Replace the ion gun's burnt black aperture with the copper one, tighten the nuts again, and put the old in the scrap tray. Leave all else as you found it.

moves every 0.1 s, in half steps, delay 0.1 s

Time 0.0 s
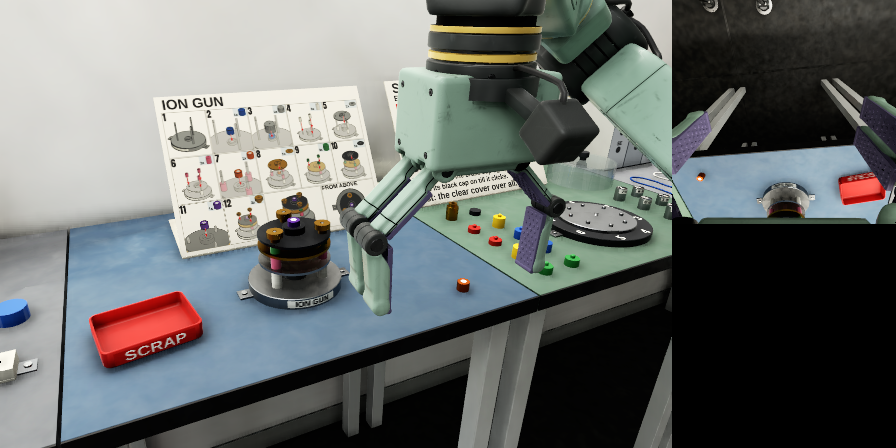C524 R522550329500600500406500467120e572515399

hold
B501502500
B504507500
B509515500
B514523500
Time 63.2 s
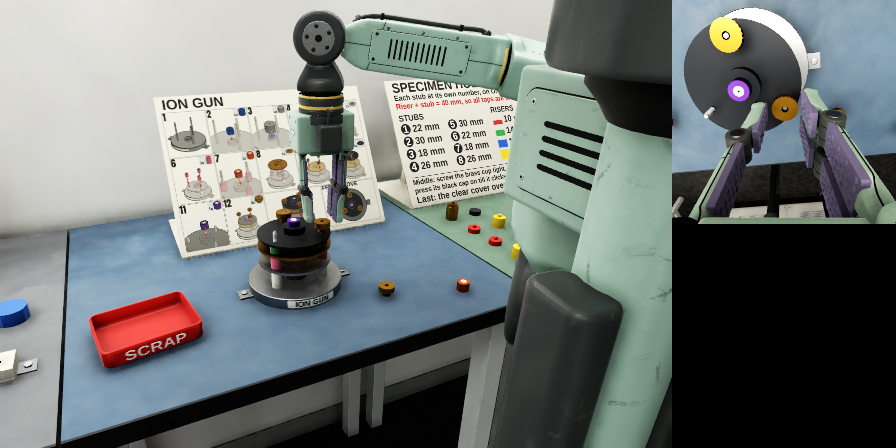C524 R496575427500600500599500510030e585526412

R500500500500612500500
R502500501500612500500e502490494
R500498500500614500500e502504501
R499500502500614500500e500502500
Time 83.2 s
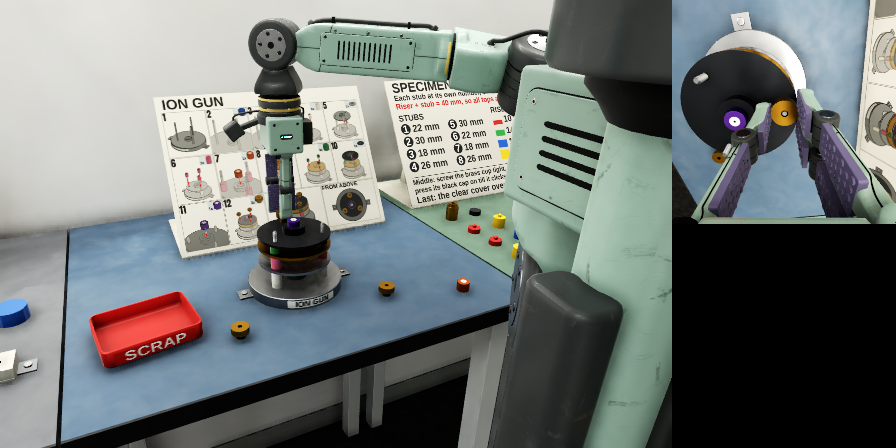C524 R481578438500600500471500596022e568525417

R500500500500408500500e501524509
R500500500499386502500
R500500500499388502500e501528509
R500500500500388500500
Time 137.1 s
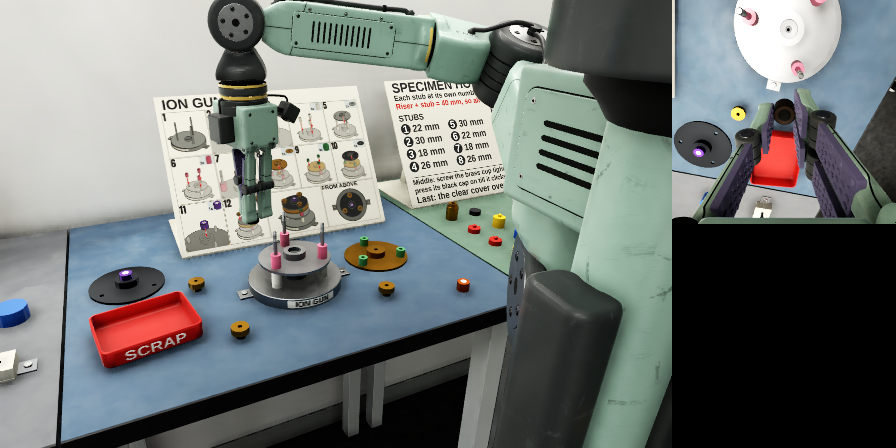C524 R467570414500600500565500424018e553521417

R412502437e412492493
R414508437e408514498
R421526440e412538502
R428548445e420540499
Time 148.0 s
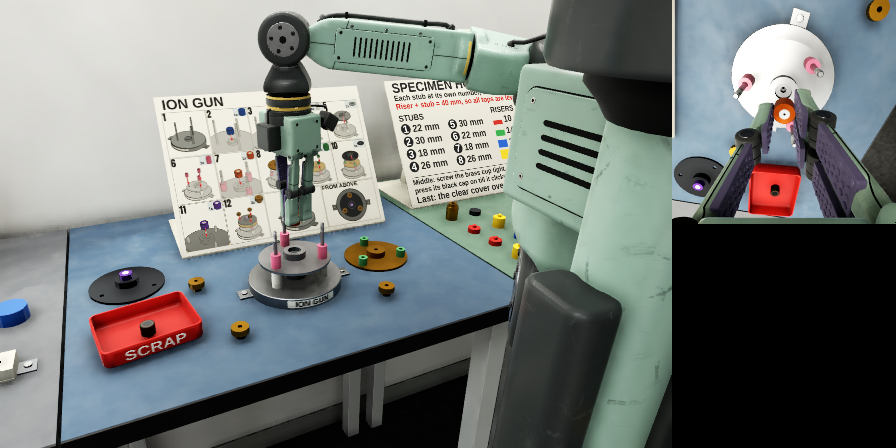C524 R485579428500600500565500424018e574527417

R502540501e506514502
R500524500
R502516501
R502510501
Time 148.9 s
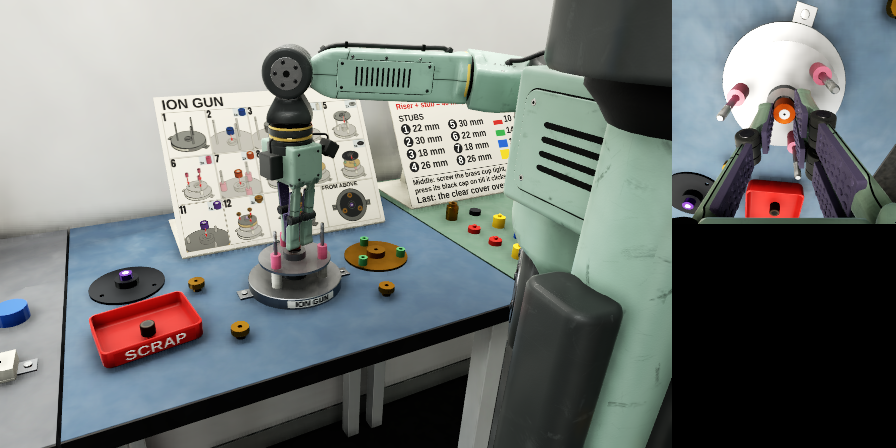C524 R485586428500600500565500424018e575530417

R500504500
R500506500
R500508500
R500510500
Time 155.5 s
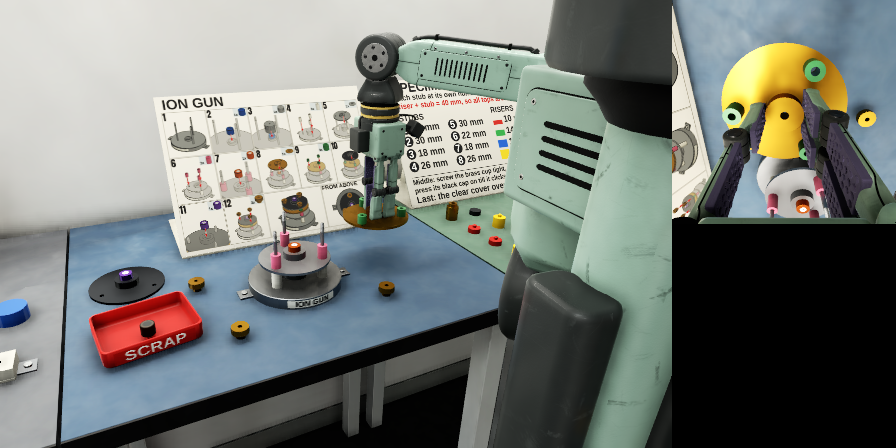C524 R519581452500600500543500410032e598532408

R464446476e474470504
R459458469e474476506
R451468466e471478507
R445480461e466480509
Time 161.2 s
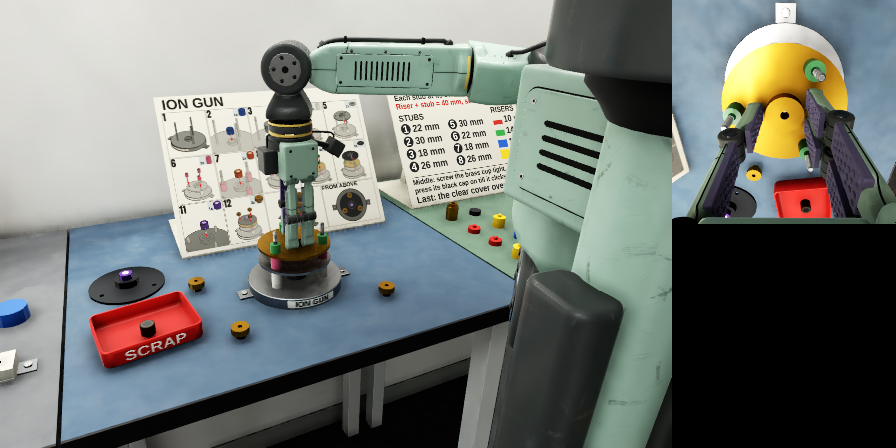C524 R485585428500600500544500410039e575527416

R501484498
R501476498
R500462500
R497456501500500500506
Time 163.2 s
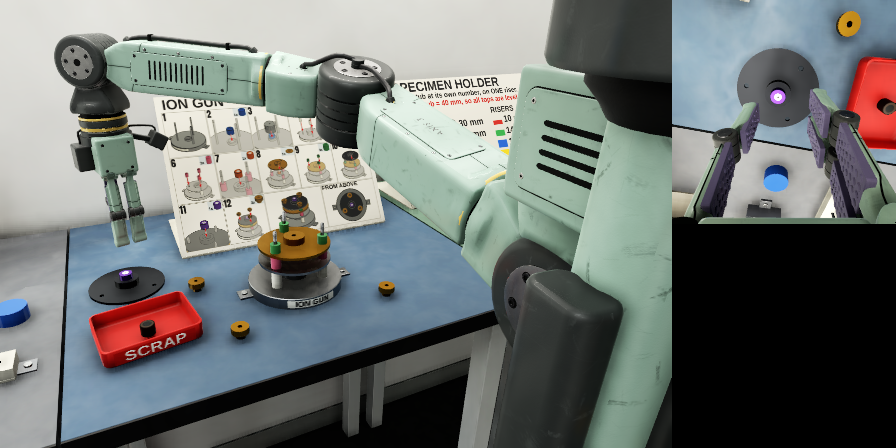C524 R418588426501600499563499422045e506535410

R498542499
R499526502
R500514500500500500500
R500508500
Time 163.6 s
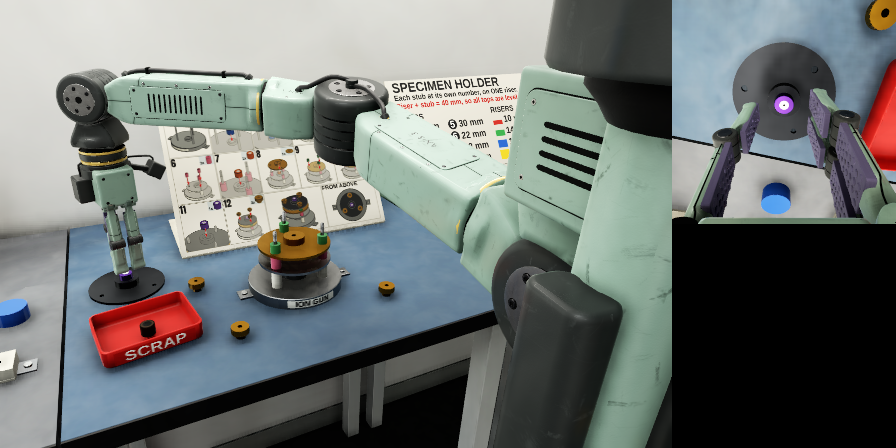C524 R417595426500600500564500423045e506538411

hold
hold
hold
R500518500
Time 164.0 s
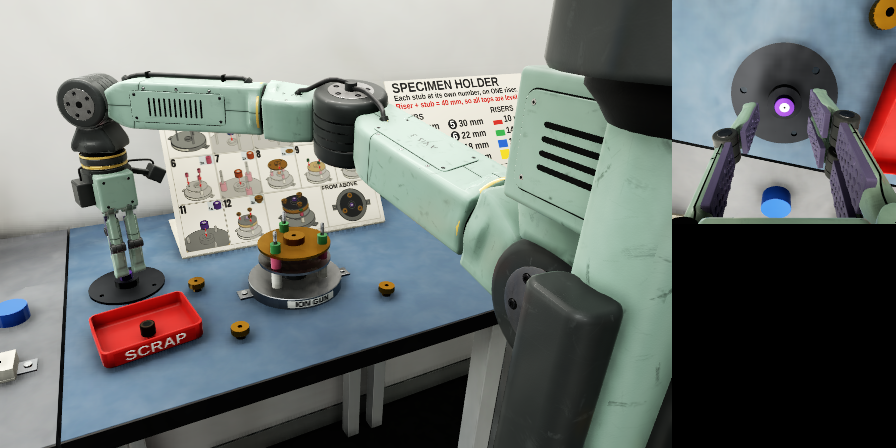C524 R417596426500600500564500423045e506539411

R500534500
R500536500
R500522500e499506502
R500512500e502500501
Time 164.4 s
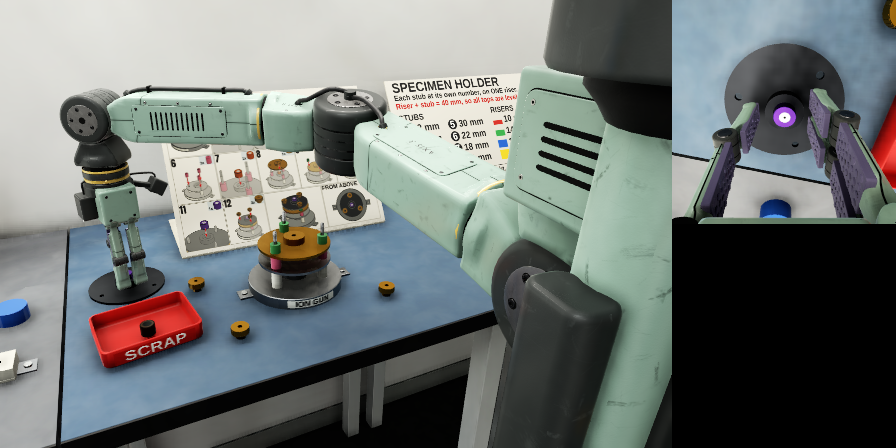C524 R417603426500600500564500423045e506542411

R500508500e502500501
hold
hold
R500500500500500500480
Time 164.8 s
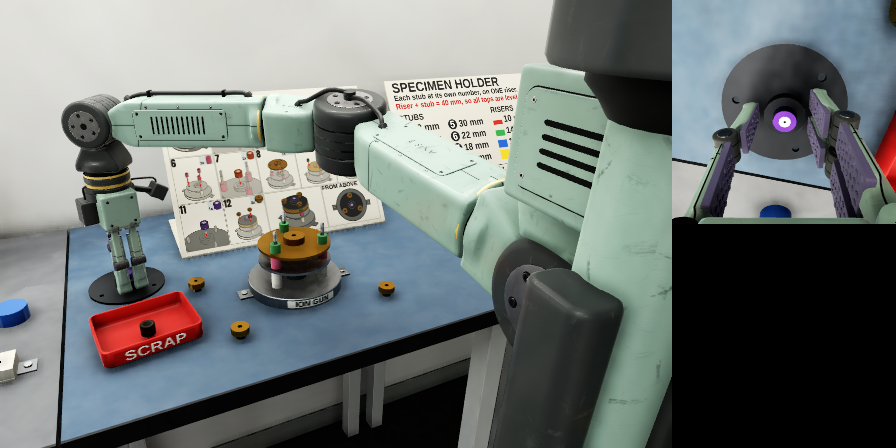C524 R417604426500600500564500423045e506542412

hold
hold
hold
hold
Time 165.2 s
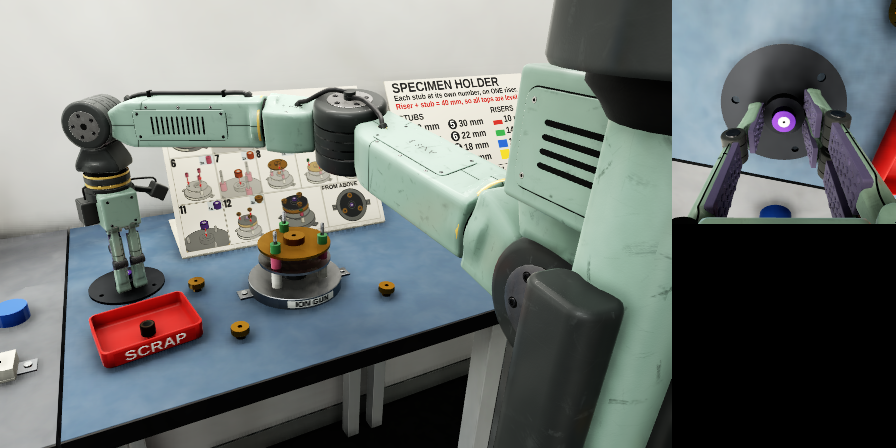C524 R417604426500600500564500423035e506542412

hold
hold
hold
hold
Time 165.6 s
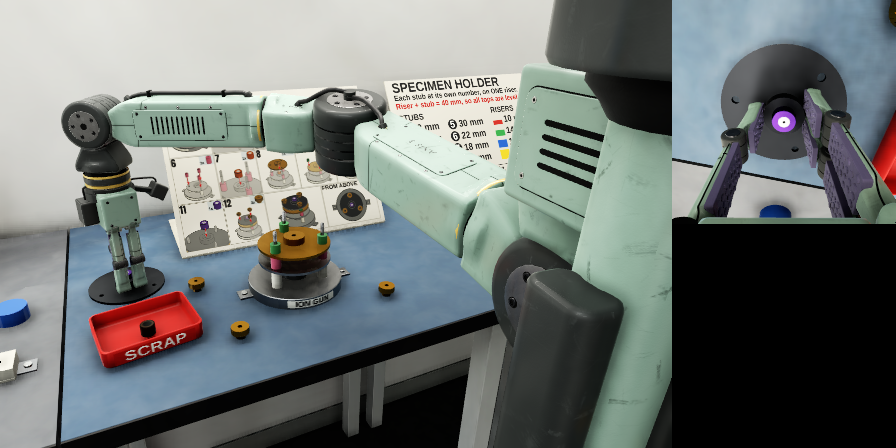C524 R417604426500600500564500423035e506542411

hold
R500496500
R500490500
R500478500
R501460498
R503434499
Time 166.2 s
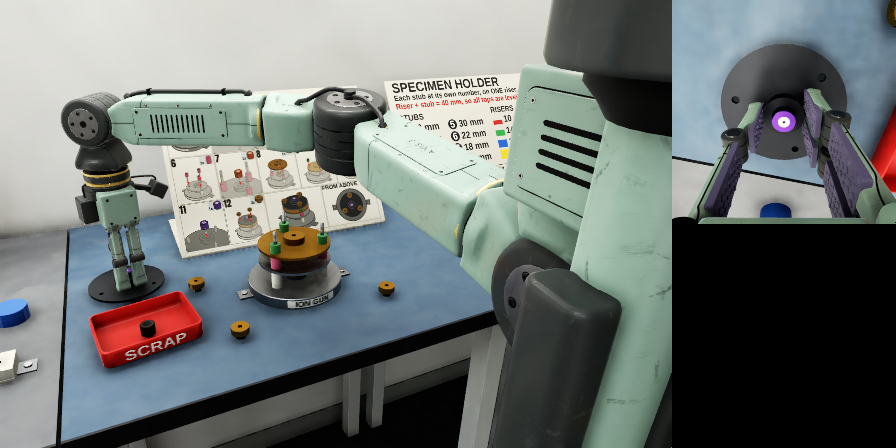C524 R417601426500600500564500423035e506540411

R506410501e502456490
R522396500e518446494
R541400500e538446503
R568422503e564454518
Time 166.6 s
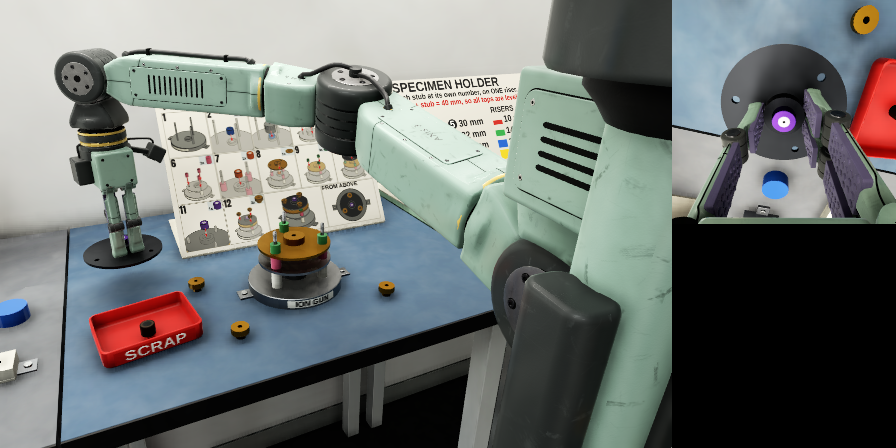C524 R420583426500600500564500423035e510530411

R592442504e590462527
R605468503e607474530
R611484504e610484527
R612494502e611490521
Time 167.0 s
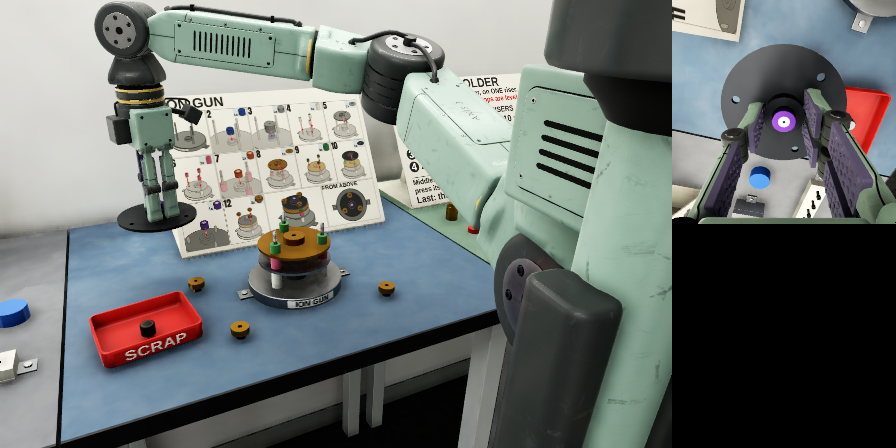C524 R436573427499600501564501423035e525525415

R612498502e612490513
R614498503e612494506
R614498503e611498499
R610498503e605500492
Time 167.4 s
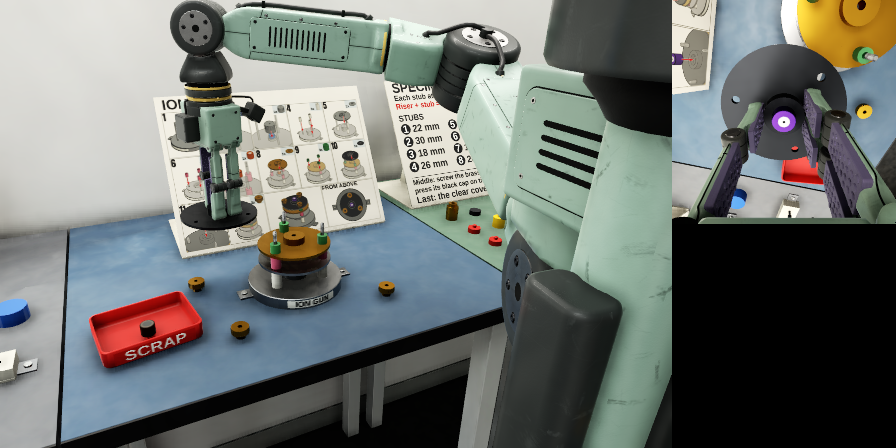C524 R463572427500600501564501423035e555523418

R605498503e599500488
R584498503e580502486
R563500501e559504488
R532504501e531504494
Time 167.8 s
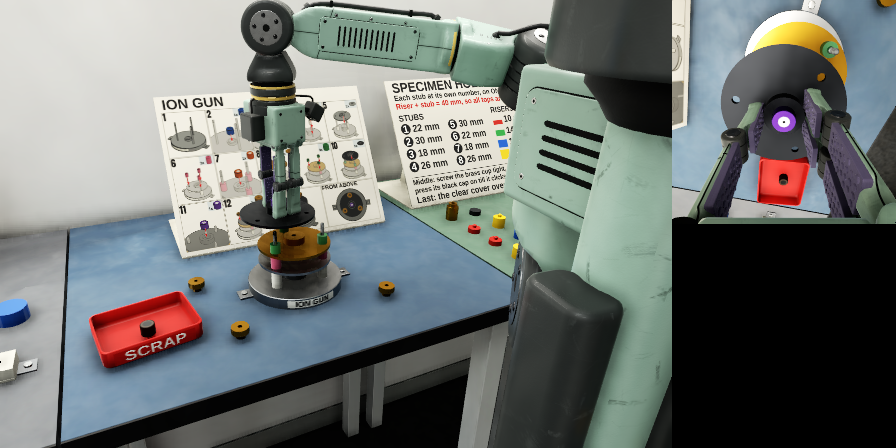C524 R483572428500600500564501423035e573523415

R511508500e509504499
R502510501e499504502
R500506500e500500500
hold
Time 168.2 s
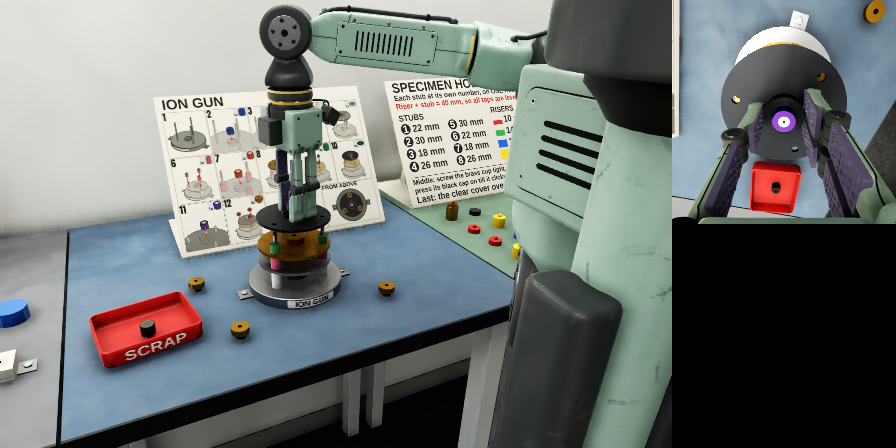C524 R486574428500600500564500423035e574524415

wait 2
R500498500
R500502500
R498504499
R498506499
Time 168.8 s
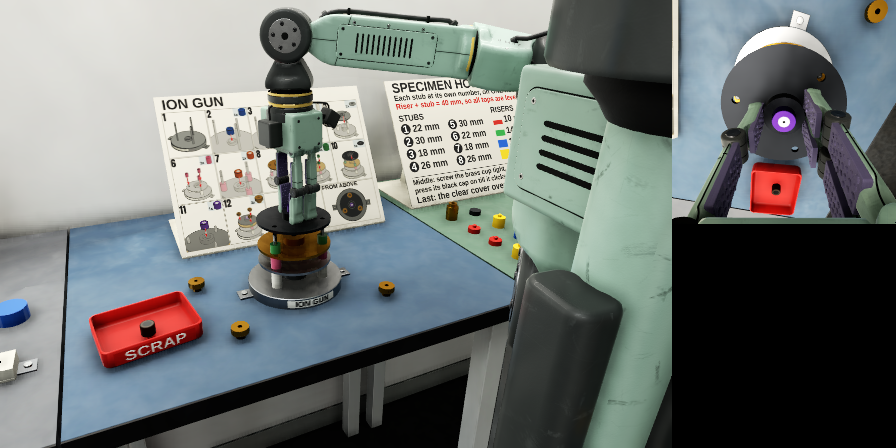C524 R486575428500600500564500423035e574524415

R500506500
R502508501
R502506501
R500506500
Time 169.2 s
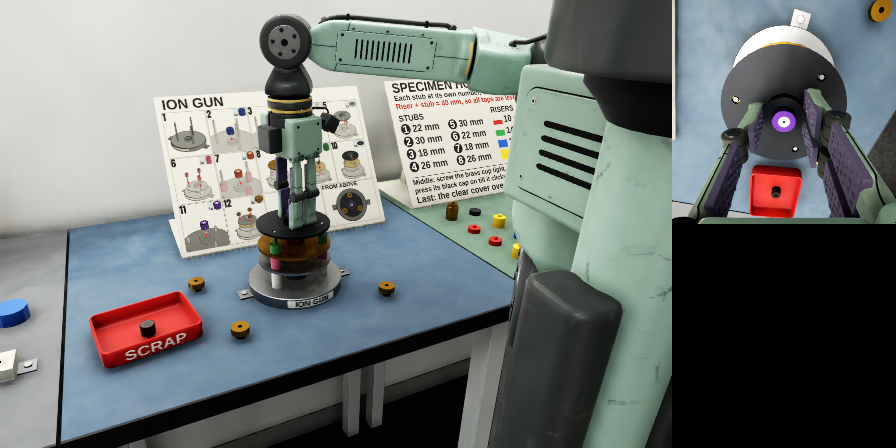C524 R486577428500600500564500423035e575526416

R500506500
R500508500
R500506500
R500504500
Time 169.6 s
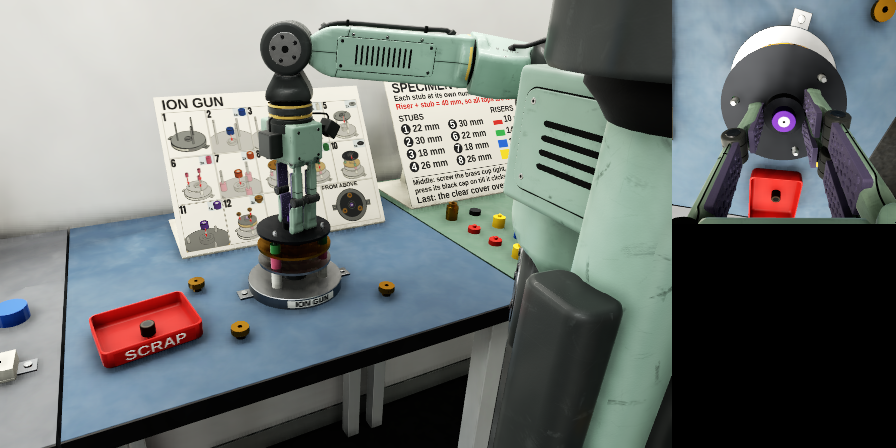C524 R486579428500600500564500423035e575527416

hold
R501502498
R501502498
R500502500
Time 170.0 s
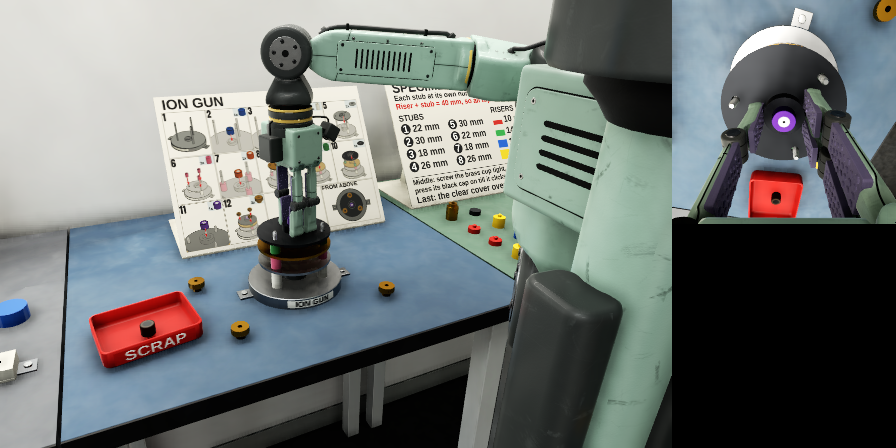C524 R486580428500600500564500423035e575527416

R500500500
R498500499
hold
R500500500
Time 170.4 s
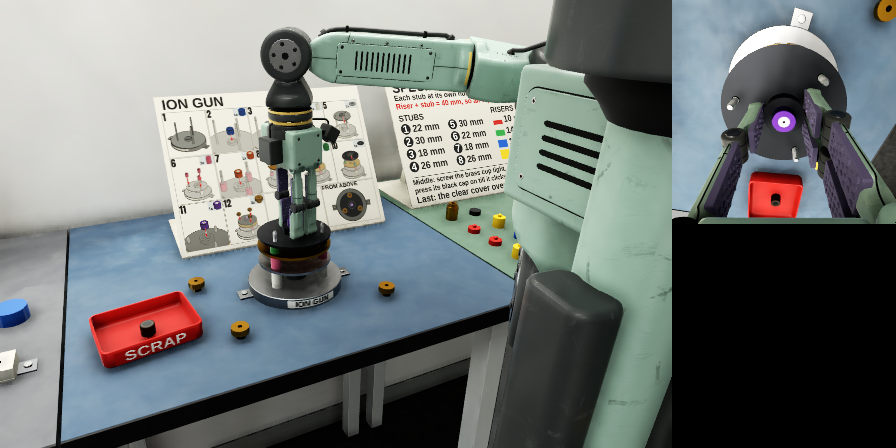C524 R485581428500600500564500423035e574527416

hold
hold
R500498500
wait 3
R500500500500500500510
R500500500500500500506
hold
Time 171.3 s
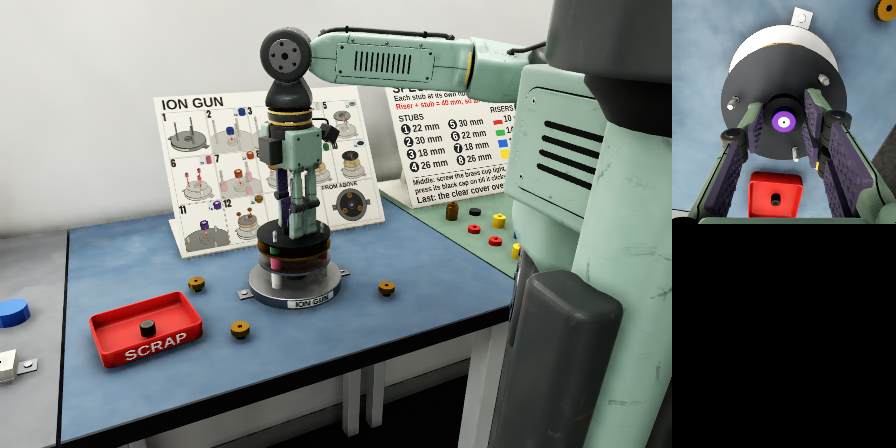C524 R485581428500600500564500423041e574527417

hold
hold
R500498500
R500496500
R500490500
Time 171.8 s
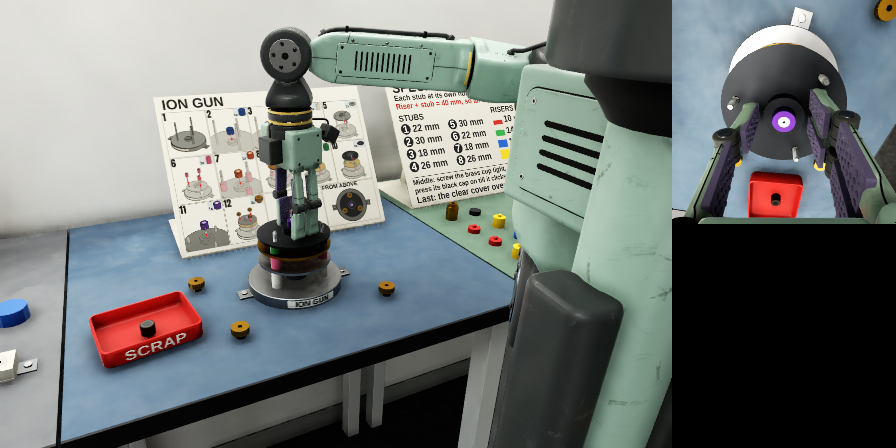C524 R485580428500600500564500423041e575527416

R500484500
R500474500
R503470499500496500492
R510470498500488500500
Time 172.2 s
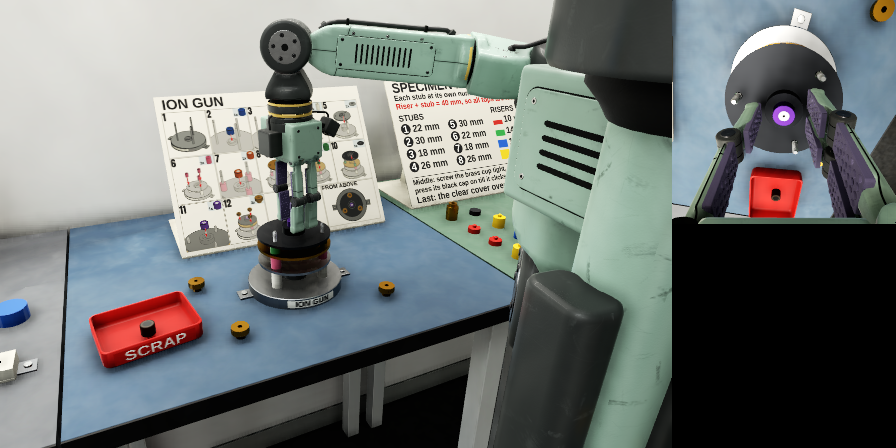C524 R485576428500600500564500423040e574526416

R526476494500478500500e524494490
R560486486500464500500e557506483
R591494480500454500500e587520474
R610500477500448500500e602532465
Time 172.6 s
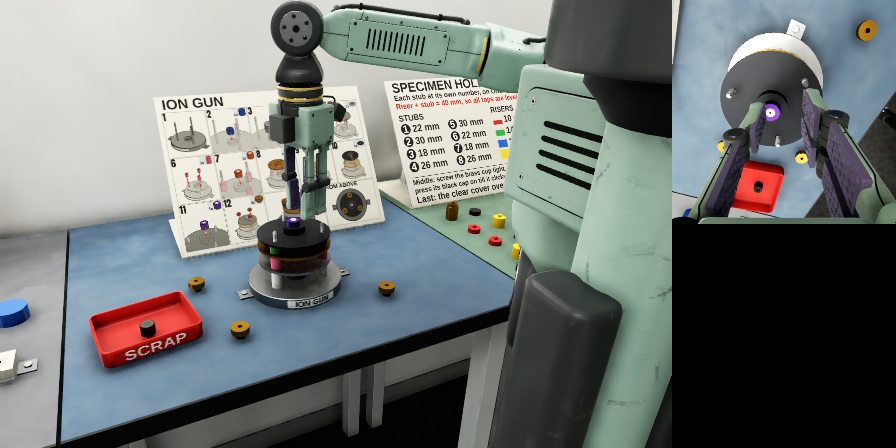C524 R494572426500600501578500438033e585527412

R612508476498442499500e604530455
R608522476498438499500e600522444
R591546480499436497500e583536453
R553580488499438497500e550564480
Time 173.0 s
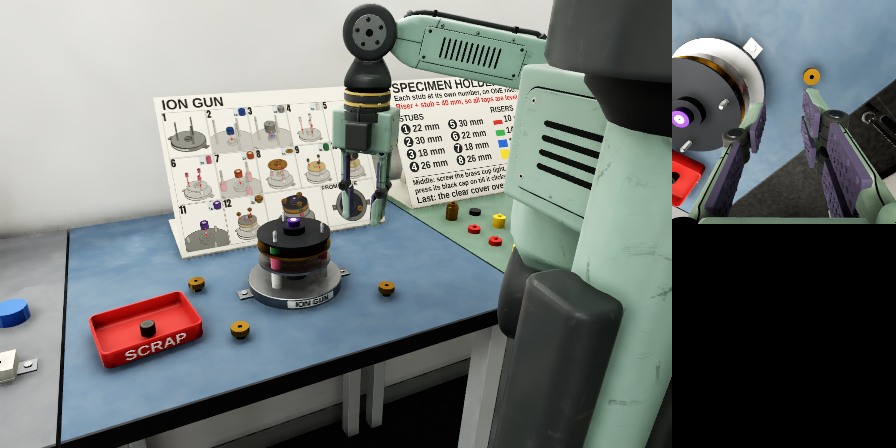C524 R517575421499600501597501476033e606534402

R521598496498442499500e525572498
R504588500498456499500e509556504
R502562501501470498500
R501538498
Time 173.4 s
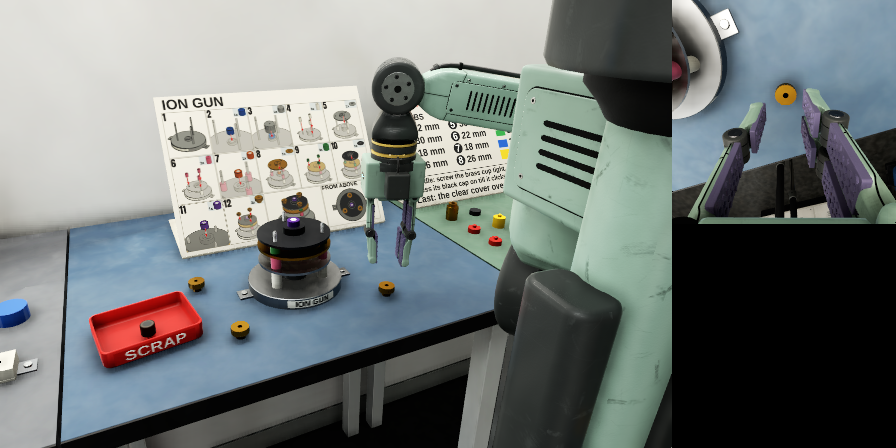C524 R522593420500600500599500513033e609546402

R500524500500496500500
R500514500
R500508500
hold
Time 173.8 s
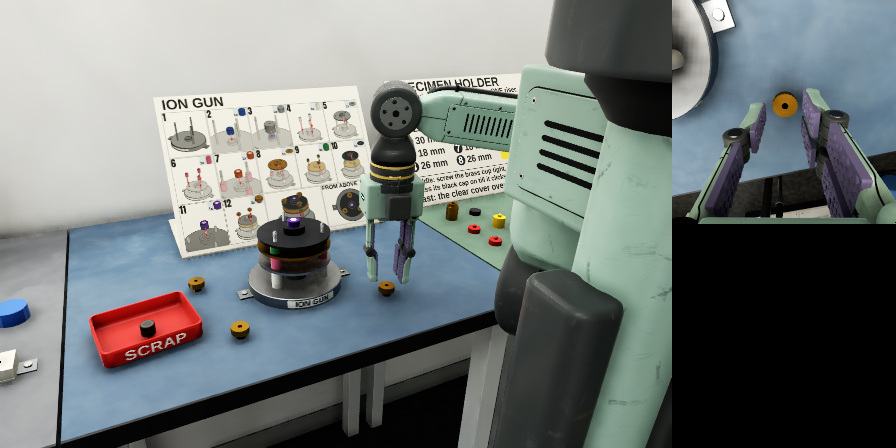C524 R522598420500600500599500517033e610548402

hold
R500510500
R500520500
R500520500
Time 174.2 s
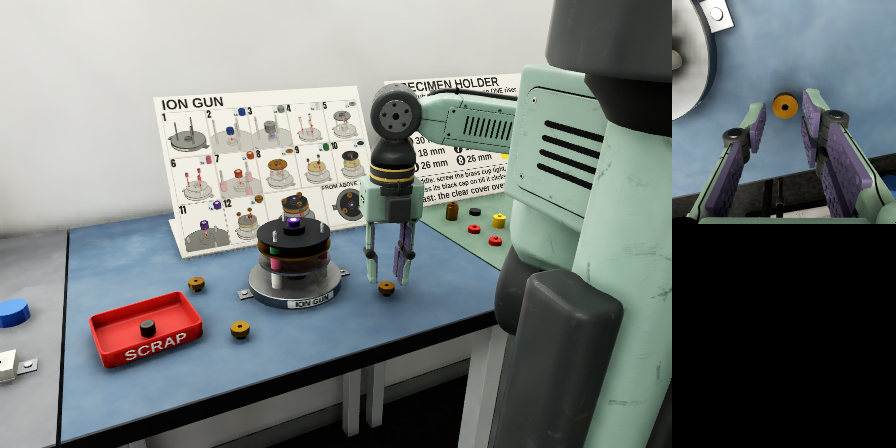C524 R522599420500600500599500517033e610550402

R502512501
R502506501
R500502500
hold
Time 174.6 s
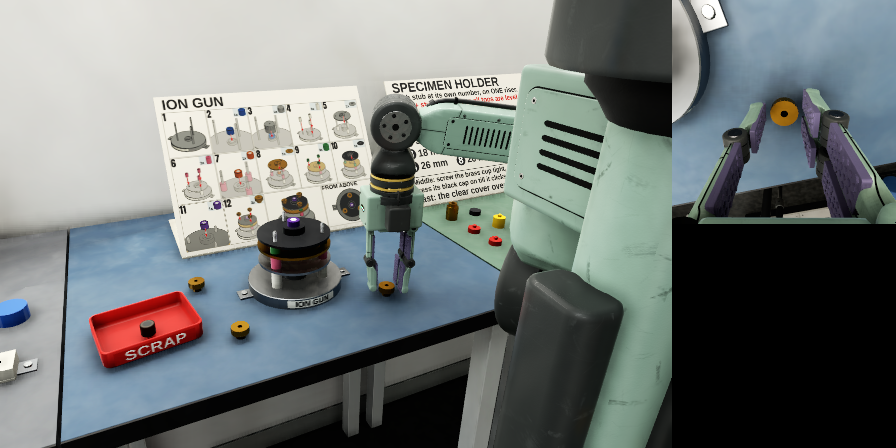C524 R522602420500600500599500517033e610551402

R500500500500500500485
R500500500
hold
hold
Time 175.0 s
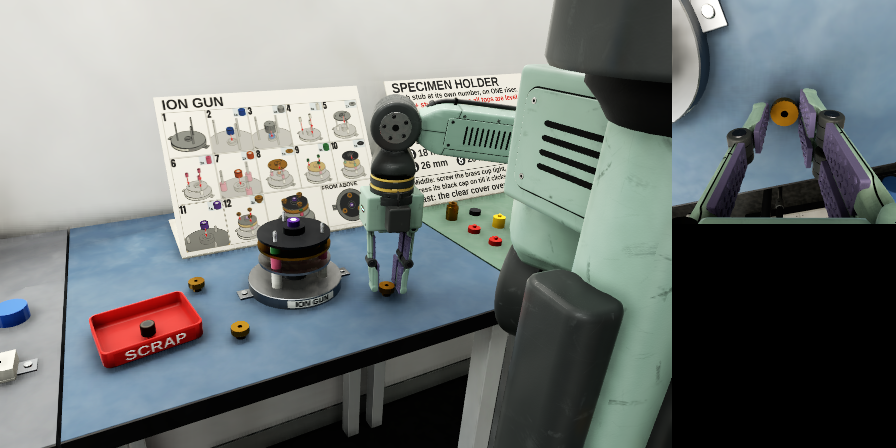C524 R522602420500600500599500517023e610551402

hold
hold
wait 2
R500496500
R500490500
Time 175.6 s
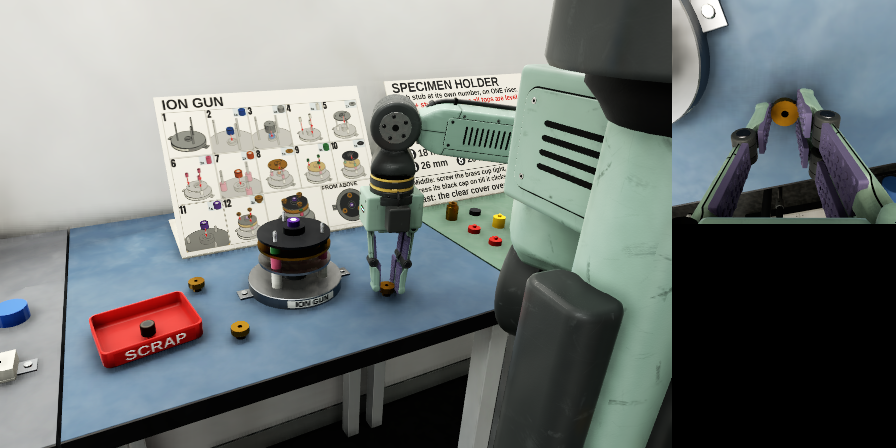C524 R522602420500600500599500517023e610551402

R500478500500494500500
R500462500500486500500e498476499
R500432500500474500500e496458498
R498404499500464500500e495424491
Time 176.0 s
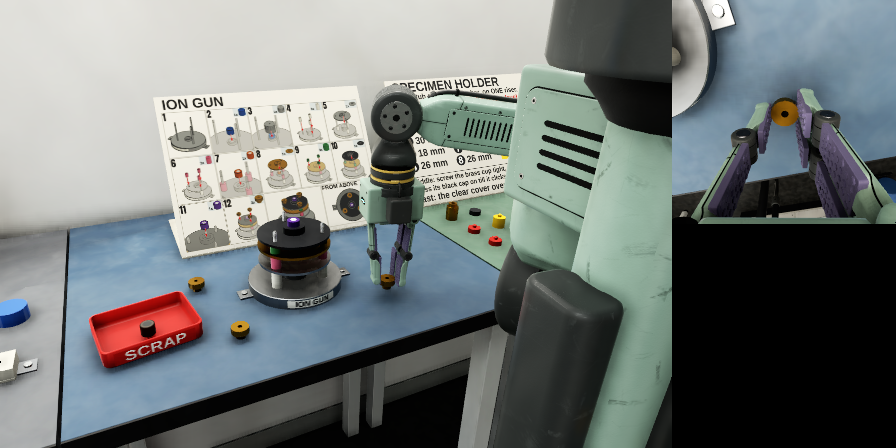C524 R522596420500600500597500523022e610546402

R489388500500456500500e484418496
R477392499498450499500e470414498
R442412499498444499500e441428521
R408440496500444500500e413456546
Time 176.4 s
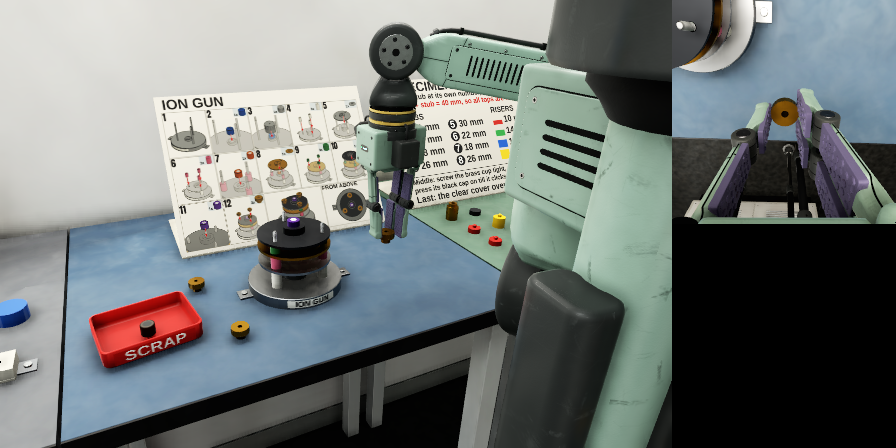C524 R519573420500600500584500554022e603529403

R387470495500446500500e394482560
R382492498500452500500e390492555
R380500497501454503500e386498547
R387504495501458503500e395502538
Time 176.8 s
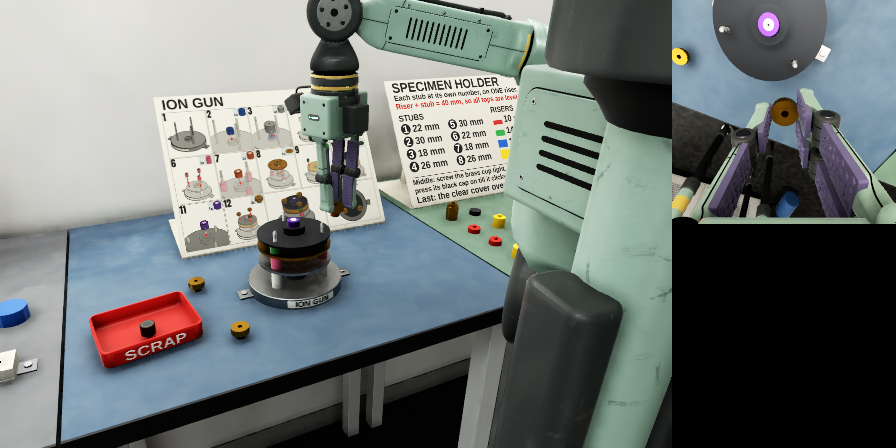C524 R495567419501600499558500582022e580526414

R415514496501464503500e419510527
R444522498502472501500
R476524501501484503500
R493516501
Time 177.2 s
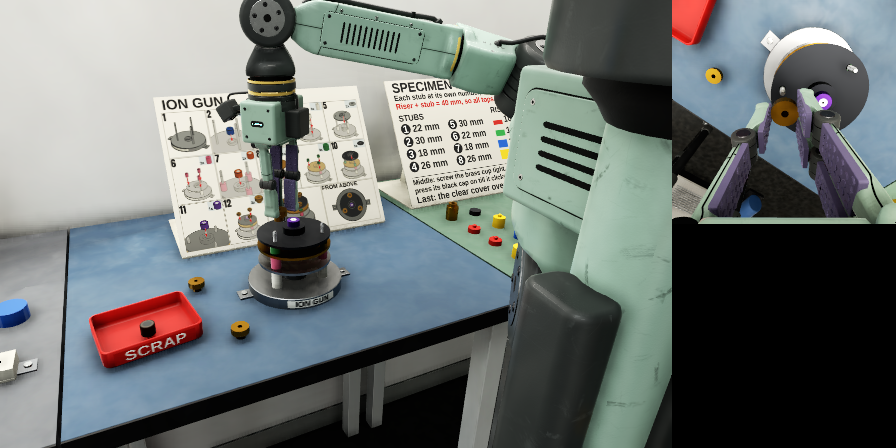C524 R479570418501600500536500593022e567528418

R502510501
R502508501
R500504500
hold
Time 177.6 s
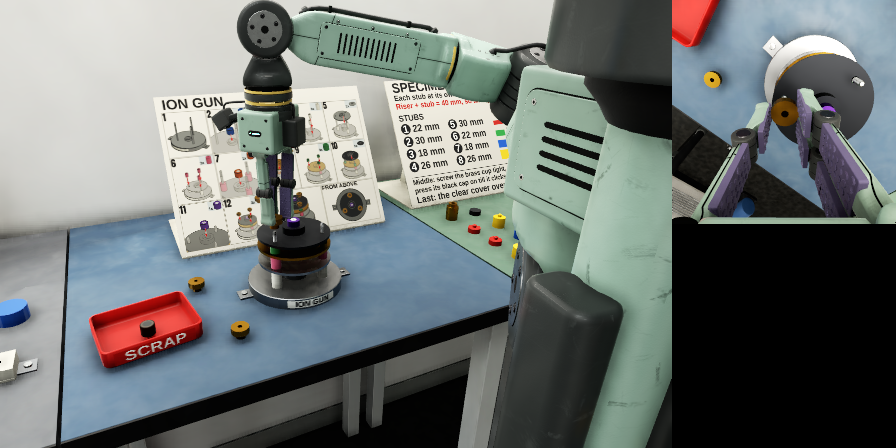C524 R479573419500600500535500594022e568529419

hold
hold
R500502500
R500504500
R500508500
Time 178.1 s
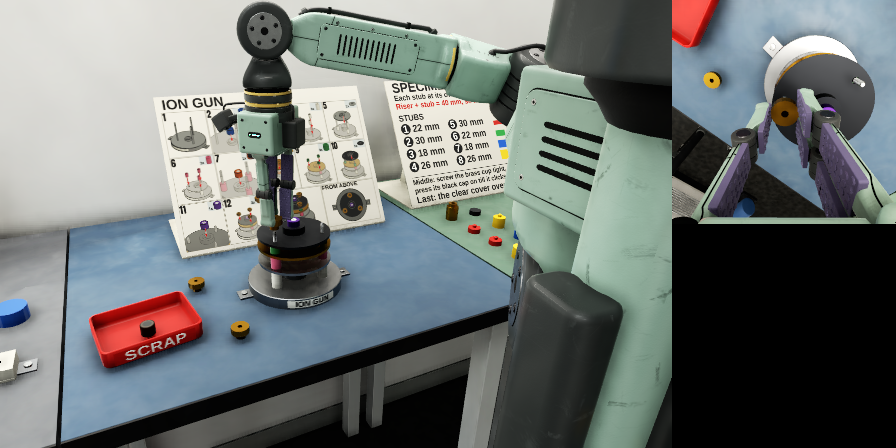C524 R479573419500600500536500593022e568529419

R500508500
R500508500
R500508500
R500510500
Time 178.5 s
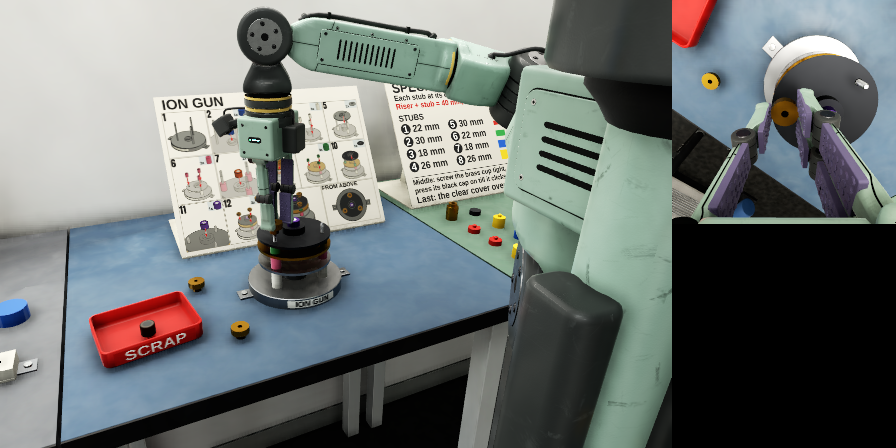C524 R479575418500600500536500593022e568531419

R500510500
R500508500
R500508500
R500506500e503496499
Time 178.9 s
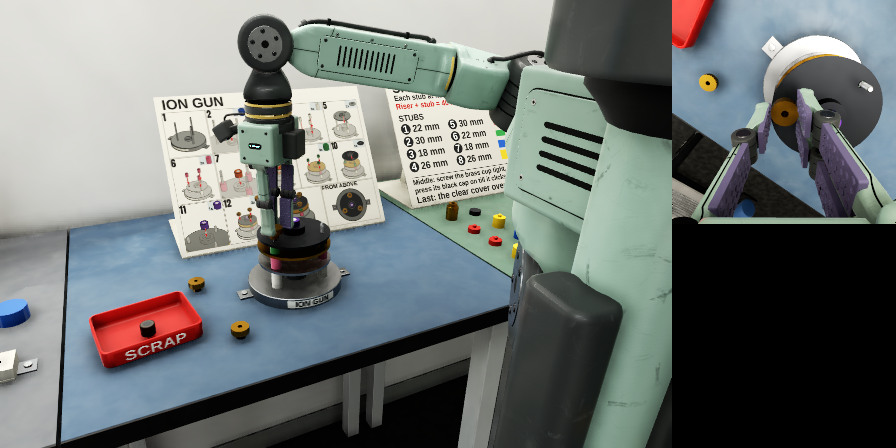C524 R479577419500600500536500593023e568532419

R500504500
R500502500
hold
hold
R500502500500546500500
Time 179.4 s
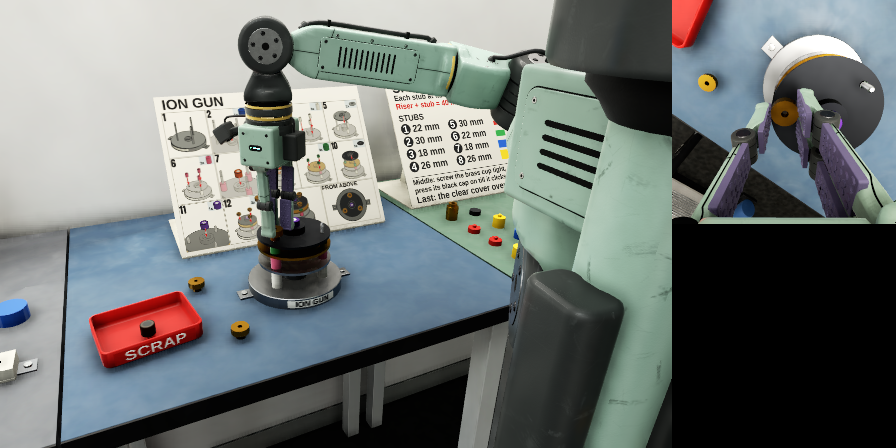C524 R479577418500600500536500593022e568531419

R500502500500594500500e502470490
R500502500500614500500e504462486
R500502500500614500500e503458484
R500502500498612499500e500488496
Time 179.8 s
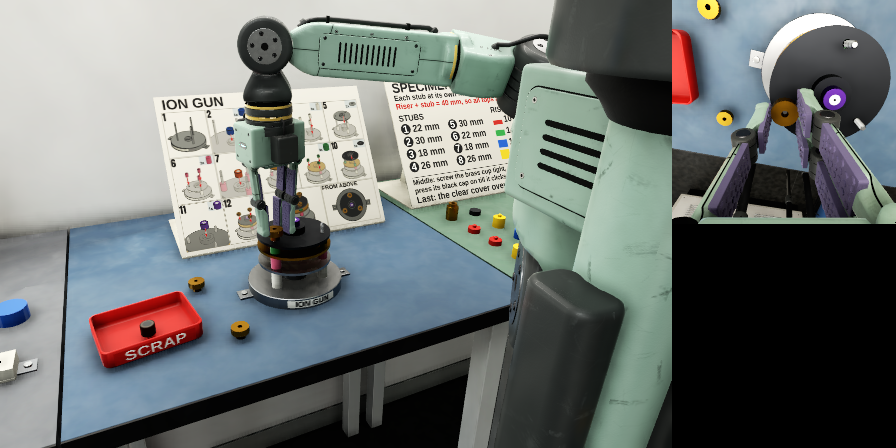C524 R479577419500600500589500545022e569524417

R500502500500614500500
R500502500500614500500e498510504
R500502500500612500500
R500502500498614499500e499504502
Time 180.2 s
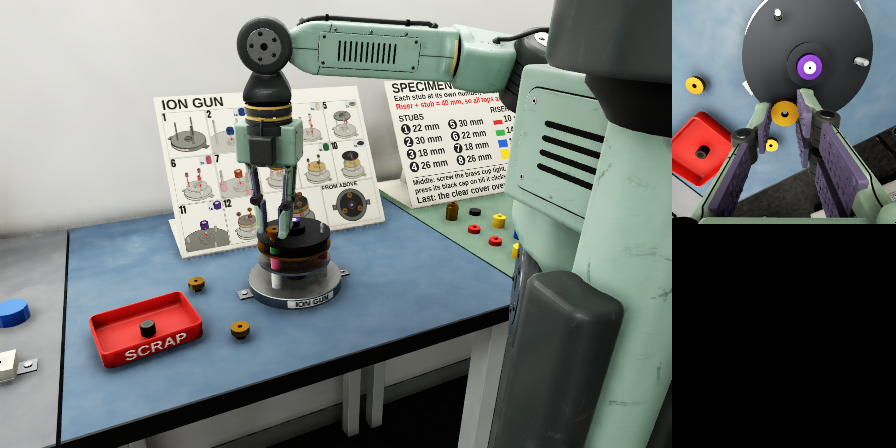C524 R479577419500600500593500463022e569524417

R502502501500612500500e500500500
R502502501500614500500e501508503
R502502501500616500500e499504502
R500502500500616500500
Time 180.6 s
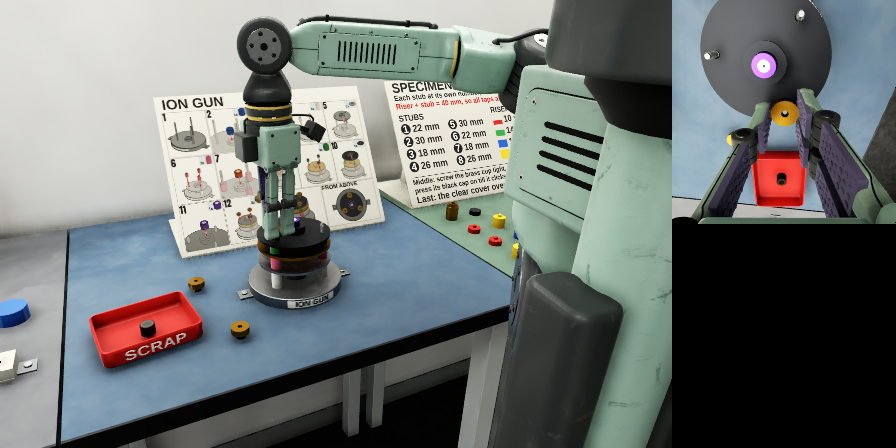C524 R479577419500600500536500407022e569525417

R500502500500614500500e502502501
R500502500500614500500
R500502500500614500500e501506503
R501502498500616500500
